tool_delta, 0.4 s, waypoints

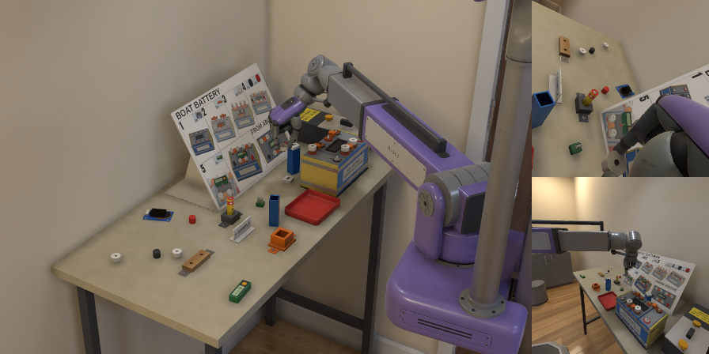R 53 1073 2014, -1 100 0, -95 -1 -32, 3, tips 15 31 121, 16 65 123, 7 33 70, -8 29 64, -17 31 57. Base. Camera 1245, 0 50 86, 100 0 0

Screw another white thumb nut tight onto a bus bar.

R445407494501499510497t501512496i502487497m500500500r500500499l501499501 B500500500
